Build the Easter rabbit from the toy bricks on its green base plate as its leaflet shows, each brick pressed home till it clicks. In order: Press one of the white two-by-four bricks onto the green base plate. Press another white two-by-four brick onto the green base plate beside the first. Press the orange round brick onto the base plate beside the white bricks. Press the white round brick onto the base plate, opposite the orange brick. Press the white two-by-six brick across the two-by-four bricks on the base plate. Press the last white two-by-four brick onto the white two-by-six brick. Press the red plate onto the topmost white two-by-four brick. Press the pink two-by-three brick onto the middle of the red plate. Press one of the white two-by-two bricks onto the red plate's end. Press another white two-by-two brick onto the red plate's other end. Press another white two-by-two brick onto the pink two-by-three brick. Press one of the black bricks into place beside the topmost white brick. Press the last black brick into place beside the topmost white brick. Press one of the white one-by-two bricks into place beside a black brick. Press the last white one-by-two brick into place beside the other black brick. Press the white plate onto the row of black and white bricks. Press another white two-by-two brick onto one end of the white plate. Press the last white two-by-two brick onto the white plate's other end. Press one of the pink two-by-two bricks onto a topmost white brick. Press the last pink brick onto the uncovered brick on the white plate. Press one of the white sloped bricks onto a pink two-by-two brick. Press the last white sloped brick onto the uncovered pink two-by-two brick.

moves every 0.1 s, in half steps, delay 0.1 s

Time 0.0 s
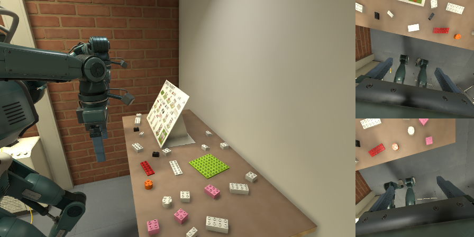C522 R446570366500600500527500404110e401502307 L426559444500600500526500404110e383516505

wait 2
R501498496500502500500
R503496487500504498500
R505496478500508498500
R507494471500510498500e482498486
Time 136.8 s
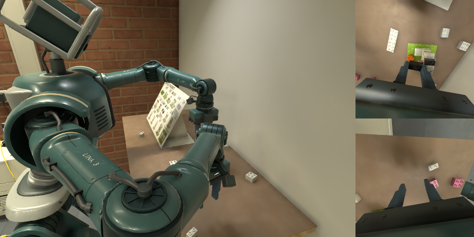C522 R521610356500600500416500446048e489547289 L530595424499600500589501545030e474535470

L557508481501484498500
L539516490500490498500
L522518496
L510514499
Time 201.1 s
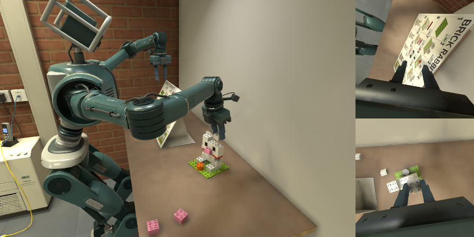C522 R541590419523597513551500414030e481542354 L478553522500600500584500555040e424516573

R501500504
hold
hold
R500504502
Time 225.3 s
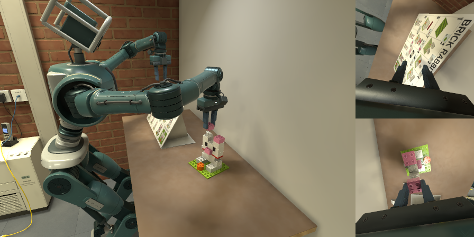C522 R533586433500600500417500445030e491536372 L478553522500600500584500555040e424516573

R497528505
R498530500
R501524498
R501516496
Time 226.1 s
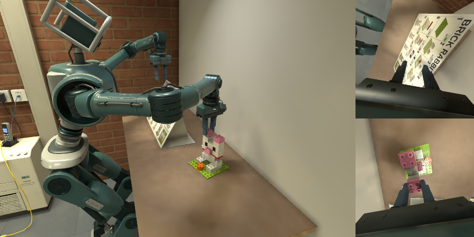C522 R533594433500600500417500445030e491540371 L478553522500600500584500555040e424516573

R504504499
R502504501
R501504504
R499504504
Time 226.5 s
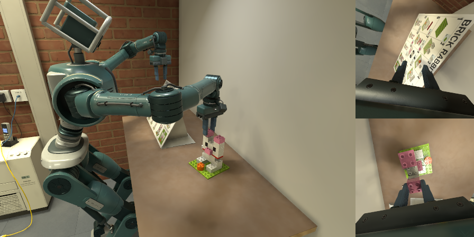C522 R533594433500600499417499445030e492540371 L478553522500600500584500555040e424516573

R499508502
R498514500
R500518498
R500522498
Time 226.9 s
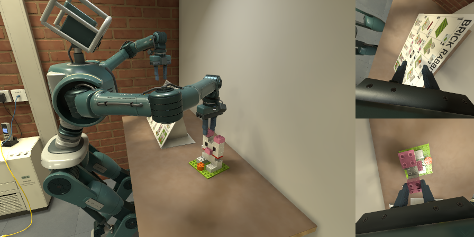C522 R533594434500600499417500445030e492540371 L477553522500600500584500555040e424516573

hold
hold
R500510500
R500502500
hold
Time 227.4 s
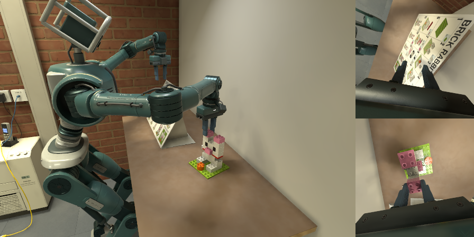C522 R533595434500600500417500445030e492540371 L477553522500600500584500555040e424516573

hold
hold
R500502500500500500510
hold
hold
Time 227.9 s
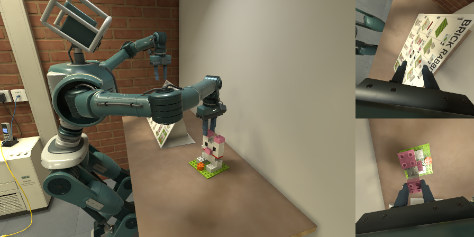C522 R533595434500600500417500445030e492540371 L478553522500600500584500555040e424516573

hold
R498490500
R500476500
R500466506500508500500e502478510
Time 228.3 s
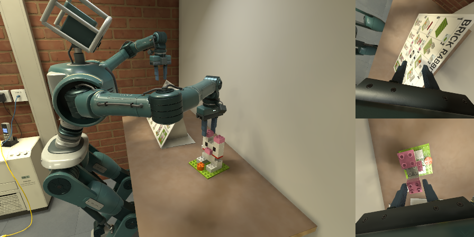C522 R533594434500600500417500445040e492540371 L478553522500600500584500555040e424516573

R501466518500524500500
R503474536500542500508
R504490555500554500500
R506508564500560500500
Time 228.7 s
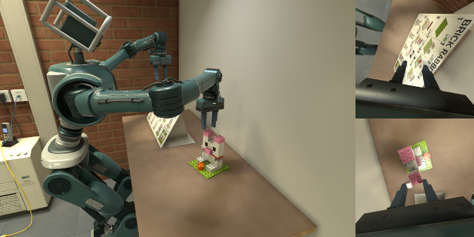C522 R533588437500600500409500459045e493536375 L478553522500600500584500555040e424516573

R504522565500564500500
R504536557500564500500
R504546548500564500500
R503556543500564500500
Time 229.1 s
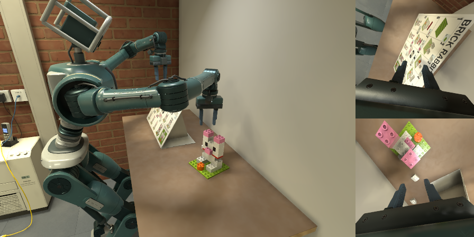C522 R534591450499600499400499504048e496537386 L478553522500600500584500555040e424516573

R502560532500564498500
R502564524501562498500
R503566518502562500500
R501562512500560500500e502522514
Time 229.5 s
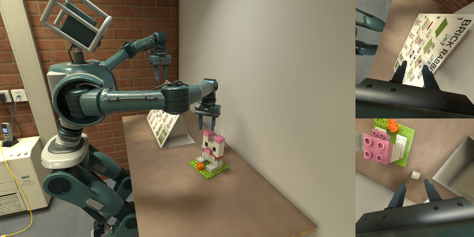C522 R535604458500600500412500548048e498543393 L478553522500600500584500555040e424516573

R500556506500552500500e503520512
R499546504500540500500e502516508
R500536502500530500500e499516502
R502526500500518498500
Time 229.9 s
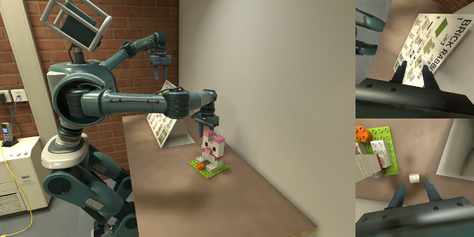C522 R535617460499600500439500579048e498548396 L478553522500600500584500555040e424517573

R500516500
R498510500
R500504500
R500502500
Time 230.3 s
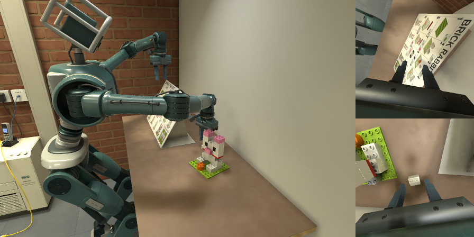C522 R535620460500600500443500582048e498549396 L478553522500600500584500555040e424516573

hold
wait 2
R502512500502502500500
R504526499502504501500
R503536497
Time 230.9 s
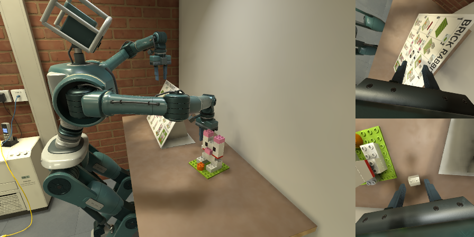C522 R535622460500600500444500583048e498551396 L478553522500600500584500555040e424516573

R500536500
R500526500
R500516500500500500472
hold
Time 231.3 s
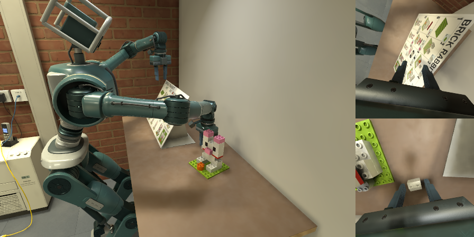C522 R535628459499600501444499583048e498554397 L478553522500600500584500555040e424516573

hold
hold
hold
hold
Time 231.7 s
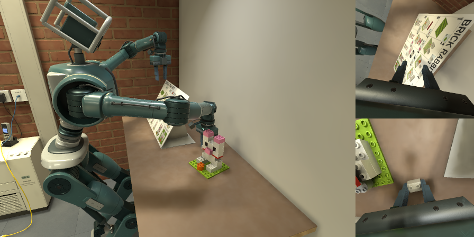C522 R535629459499600501444499583031e498554397 L478553522500600500584500555040e424516573

R500498500
R500486500500496500500
R500472500500488500500
R502456500500476500500
R505446497500462500500
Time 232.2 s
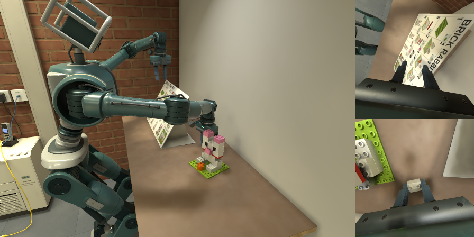C522 R535626459499600501441499581031e498552397 L478553522500600500584500555040e424516573

R513432493500450500500
R517428487500444500500
R524424481500440500500
R527426475500438500500
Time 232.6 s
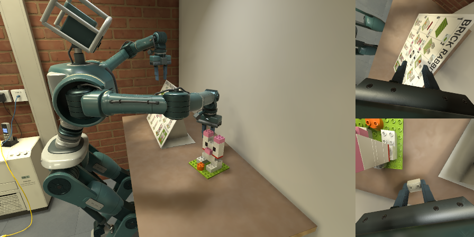C522 R538611457499600501415499552031e498545395 L478553522500600500584500555040e424516573

R527432468500438500500
R529434462500438500500
R523436453500438500500
R513444447500440500500
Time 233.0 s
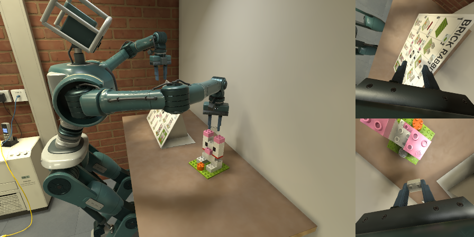C522 R544597451499600501401499515031e498540392 L478553522500600500584500555040e424516573

R493452442500438498500
R474462439500438500500
R462474448500446500500e479484435
R459488461500456500500
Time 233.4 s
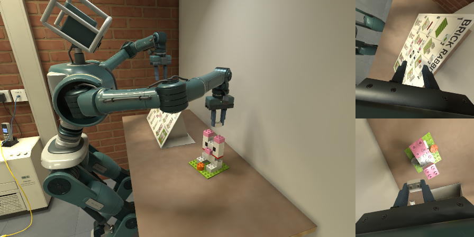C522 R542586438500600501406500465031e494536378 L478553522500600500584500555040e424516573

R462498475500466500500
R469506483499476502500
R481508490499488502500
R491508496
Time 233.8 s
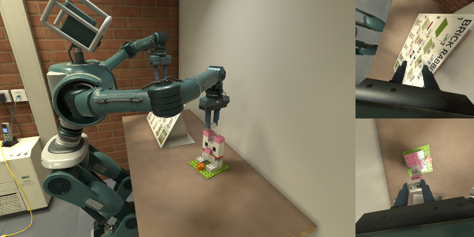C522 R534586433500600500416500445031e491536372 L478553522500600500584500555040e424516573

R496506499
hold
hold
hold
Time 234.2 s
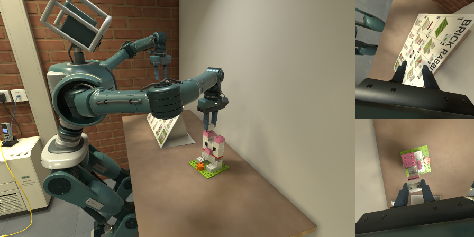C522 R534587433499600500416499445031e491536371 L478553522500600500584500555040e424516573

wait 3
R499506502500500498500
R499510504497498497500
R499512502
R500508500
R500506498
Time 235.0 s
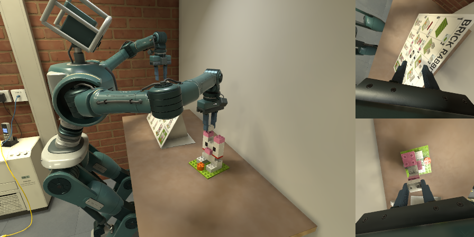C522 R533589433501600499417500444031e491537372 L478553522500600500584500555040e424516573

R499504496
R501502498
R503502497
R504502501
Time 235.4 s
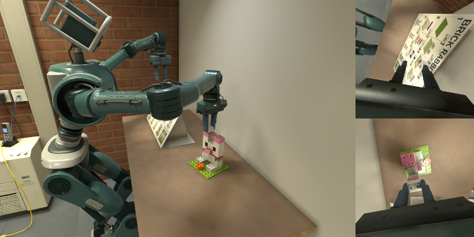C522 R533589433501600499417500444031e491537371 L478553522500600500584500555040e424516573

R503502503
R501504504
R497504503
R498508500
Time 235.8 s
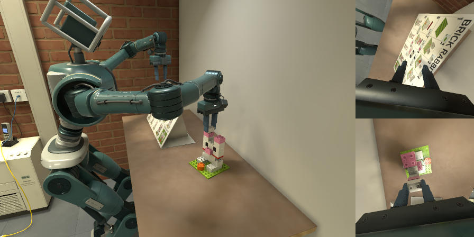C522 R534590433501600499417500445031e491537372 L478553522500600500584500555040e424516573

R500512498
R500516498
R500520498
hold
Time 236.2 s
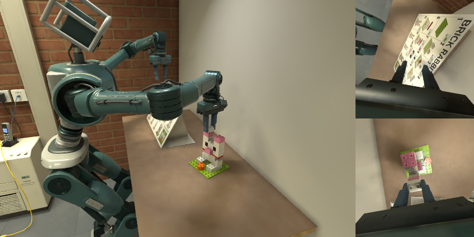C522 R534590433501600499417501444031e491537371 L477553522500600500584500555040e424516573

hold
R500508498
R500502498
R500500498
hold
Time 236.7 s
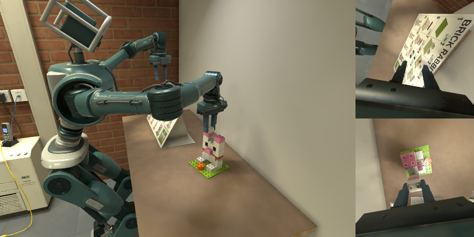C522 R534590433501600499417500444031e491538371 L478553522500600500584500555040e424516573

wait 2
R500504498
R500508500
R500514500
R500518500
R500520498
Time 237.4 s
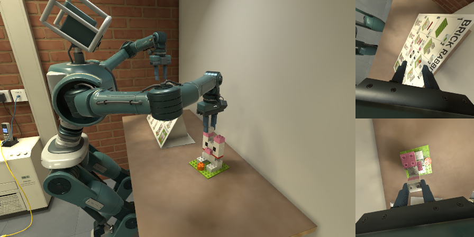C522 R533590433501600499417500444031e491538371 L477553522500600500584500555040e424516573

R500518498499500502500
R500510498
R500500498
R500498500
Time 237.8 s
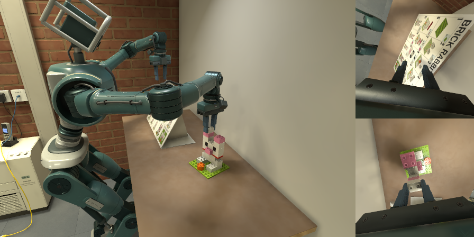C522 R533590433500600499417500444031e492538372 L477553522500600500584500555040e424516573

R500498500
hold
hold
R500498500500500500510
hold
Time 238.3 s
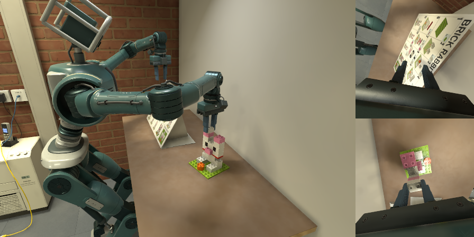C522 R533590433500600499417499444031e492538372 L478553522500600500584500555040e424516573

hold
hold
R500498500
R500484500
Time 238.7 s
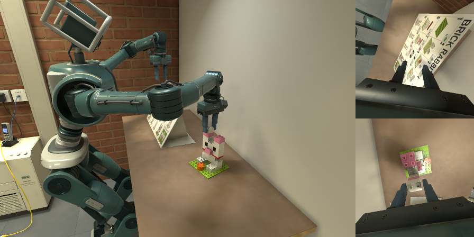C522 R533590433500600499417499444041e492537372 L478553522500600500584500555040e424516573

R500466502
R501444510
R504432522500500500508
R509432551
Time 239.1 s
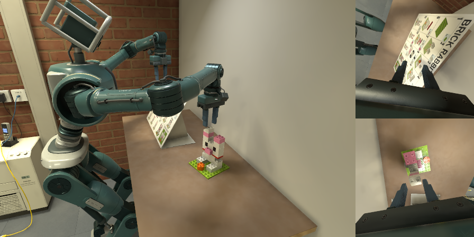C522 R534581434500600499417499444041e492535373 L478553522500600500584500555040e424516573

R515440581
R518460601
R522482608500498500500e514480610
R521500604501492498500
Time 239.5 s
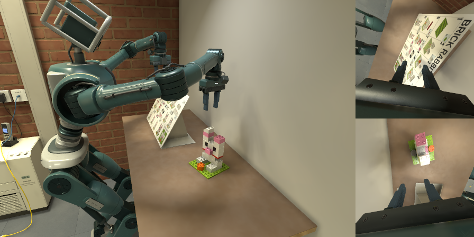C522 R537571452500600499417499444049e495529389 L478553522500600500584500555040e424516573

R519510598503486497500
R517518582507476496500
R515522566509466496500
R513528559509460494500
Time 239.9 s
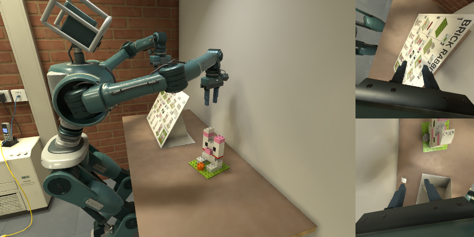C522 R541573471501600502425502434049e496529409 L478553522500600500584500555040e424516573

R512532555507460494500
R512538555507462494500
R511540551509462494500
R509544543508462492500
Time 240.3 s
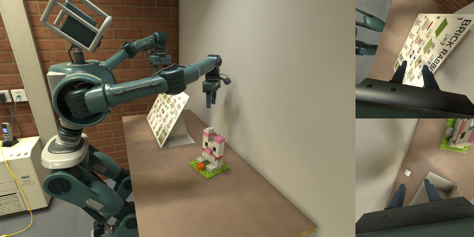C522 R543581484504600509451509413049e495534420 L478553522500600500584500555040e424516573

R509544537506464492500
R507548535506466492500
R506550531506466492500
R506550525506466492500
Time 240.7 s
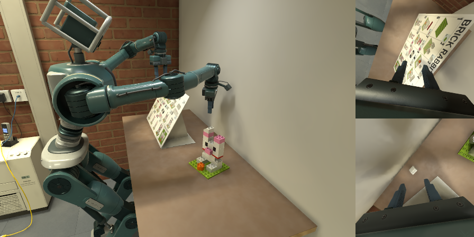C522 R545591491506599515475516404049e495540425 L478553522500600500584500555040e424516573

R505550521506468492500
R505550519506468490500
R502552516504468491500
R503552512504468491500
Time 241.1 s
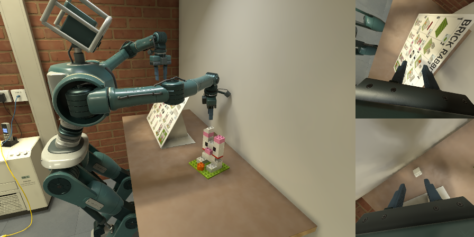C522 R546600495508598520497520402049e495545425 L478553522500600500584500555040e424516573

R502554510506468490500
R502550508506470490500
R501544506504474491500
R503536503502480491500
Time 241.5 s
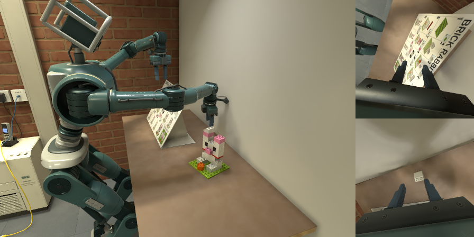C522 R546612497509596525523523405049e495553424 L478553522500600500584500555040e424516573

R502530501503486495500
R500520500501492498500
R500514500
R500508500
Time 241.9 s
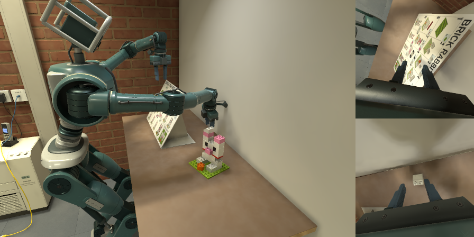C522 R546617497510596527530523407049e495555424 L478553522500600500584500555040e424516573

hold
hold
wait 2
R502512501500502500500
R502526501500504500500
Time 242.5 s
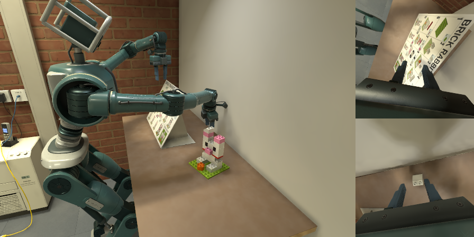C522 R546618497510596527530523407049e495556424 L478553522500600500584500555040e424516573

R502540501
R500542500500502500500
R500530500
R500516500
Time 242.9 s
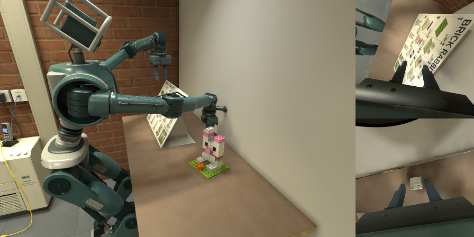C522 R547626498511596526528523407049e494560426 L478553522500600500584500555040e424516573

hold
hold
R500500500500500500472
hold
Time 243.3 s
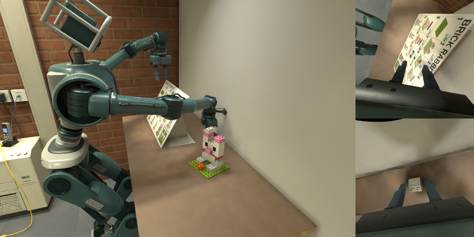C522 R547627498511596526528523407049e494561426 L478553522500600500584500555040e424516573

hold
hold
hold
hold
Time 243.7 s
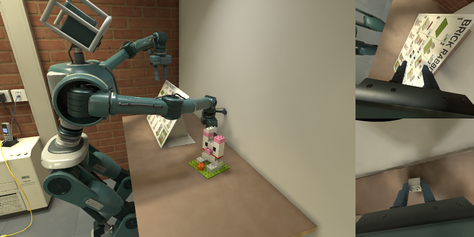C522 R547627498511596526528523407032e494561426 L478553522500600500584500555040e424516573

R500498500
R501488498500504500500
R501476496500508500500
R500472485500514500500
R499474471500522500500
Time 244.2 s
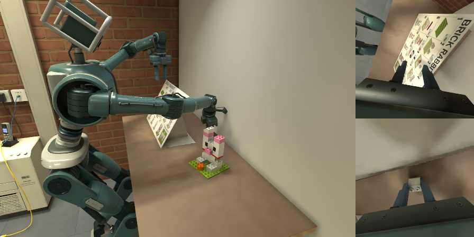C522 R547624497512596526524523406031e495558423 L478553522500600500584500555040e424516573

R499478457500530502500
R499484447500536502500
R497490441500538502500
R497494439500538500500
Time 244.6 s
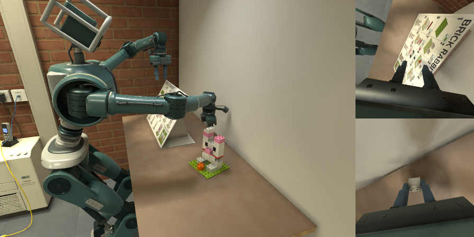C522 R546620487517596523502523403031e498554410 L478553522500600500584500555040e424516573

R497500439498536500500
R497502441498536500500
R499506447500534500500
R497508457500528500500
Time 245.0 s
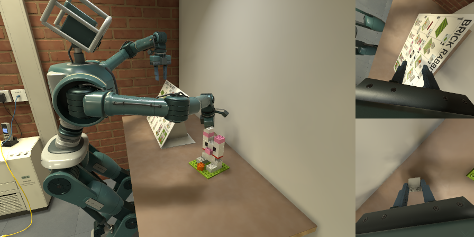C522 R546619475523596517476523406031e498553399 L478553522500600500584500555040e424516573

R498512468500520502500
R498514478500514502500
R498516486
R500512494
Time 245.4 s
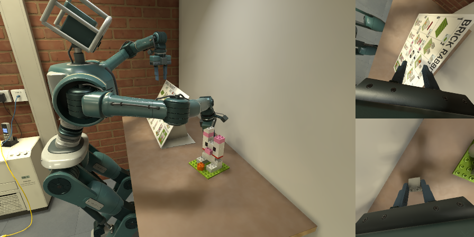C522 R545622468524596514463523410031e498553396 L478553522500600500584500555040e424516573

R501506498
R500504500
R500502500
hold
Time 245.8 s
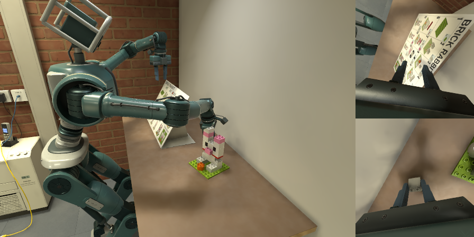C522 R546623468524596514463523410031e498554395 L478553522500600500584500555040e424516573

hold
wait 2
R498504499500502498500
R497508497498502499500
R499510496
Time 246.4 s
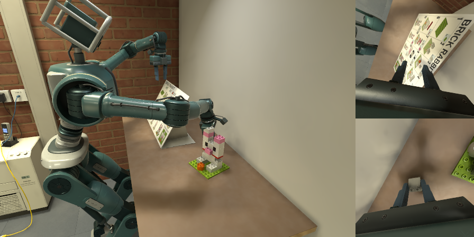C522 R545624468525596514462523410031e498554395 L478553522500600500584500555040e424516573

R500510498
R500510500
hold
R500504502
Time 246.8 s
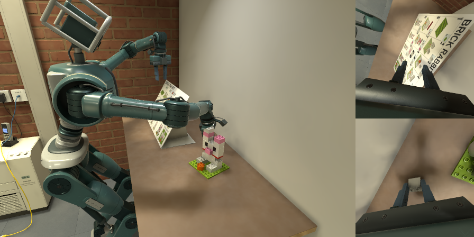C522 R545626467525596513462522410031e498555396 L478553522500600500584500555040e424516573

hold
R500500500
hold
hold
R500500500500500500510
